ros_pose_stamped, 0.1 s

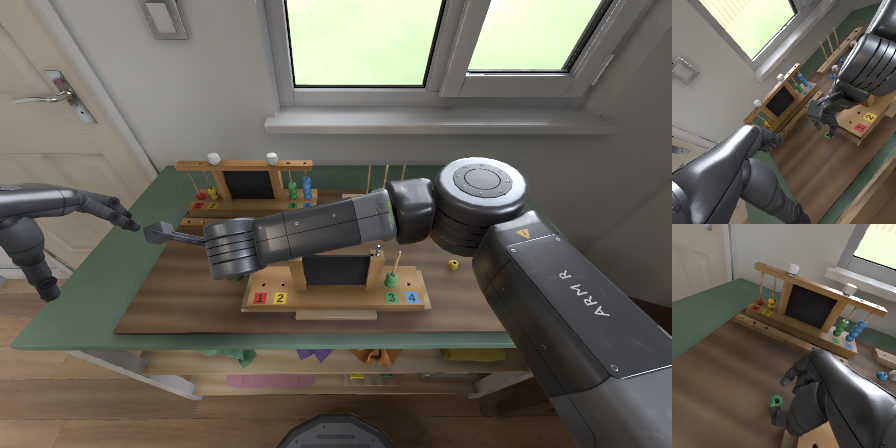R 447 219 59, -5 35 -93, 100 2 -4, 19, tips 15 23 124, 15 70 125, 7 44 75, -10 40 66, -21 39 60. L 356 334 223, 0 0 -100, -97 26 0, 96, tips 15 12 123, 21 -106 124, 4 -106 125, -13 -107 122, -28 -104 102. Base. Head 0 37. Camera 159 4 489, 69 0 -72, 0 -100 0
right_pose: {position: {x: 0.4474, y: 0.2186, z: 0.0593}, orientation: {x: -0.690, y: -0.701, z: -0.111, w: 0.144}}
right_gripper: {position: 0.0187}
right_thumb: {thumb_x: 0.0152, thumb_y: 0.0235, thumb_z: 0.1242}
right_index: {index_x: 0.0153, index_y: 0.0705, index_z: 0.1252}
right_middle: {middle_x: 0.0066, middle_y: 0.0439, middle_z: 0.0745}
right_ring: {ring_x: -0.0100, ring_y: 0.0402, ring_z: 0.0658}
right_little: {little_x: -0.0211, little_y: 0.0390, little_z: 0.0596}
left_pose: {position: {x: 0.3558, y: 0.3336, z: 0.2228}, orientation: {x: -0.610, y: 0.793, z: 0.001, w: 0.000}}
left_gripper: {position: 0.0960}
left_thumb: {thumb_x: 0.0151, thumb_y: 0.0120, thumb_z: 0.1231}
left_index: {index_x: 0.0211, index_y: -0.1057, index_z: 0.1242}
left_middle: {middle_x: 0.0040, middle_y: -0.1062, middle_z: 0.1253}
left_ring: {ring_x: -0.0125, ring_y: -0.1069, ring_z: 0.1216}
left_little: {little_x: -0.0281, little_y: -0.1044, little_z: 0.1022}
base: {forward: 0.0000, left: 0.0000, turn_left: 0.000}
head: {pan: -0.001, tilt: 0.647}

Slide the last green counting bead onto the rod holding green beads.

right_pose: {position: {x: 0.4478, y: 0.2178, z: 0.0563}, orientation: {x: -0.689, y: -0.701, z: -0.112, w: 0.144}}
right_gripper: {position: 0.0188}
right_thumb: {thumb_x: 0.0153, thumb_y: 0.0238, thumb_z: 0.1242}
right_index: {index_x: 0.0153, index_y: 0.0697, index_z: 0.1252}
right_middle: {middle_x: 0.0066, middle_y: 0.0440, middle_z: 0.0741}
right_little: {little_x: -0.0216, little_y: 0.0388, little_z: 0.0597}
left_pose: {position: {x: 0.3555, y: 0.3335, z: 0.2226}, orientation: {x: -0.610, y: 0.792, z: 0.001, w: 0.000}}
base: {forward: 0.0001, left: -0.0001, turn_left: 0.000}
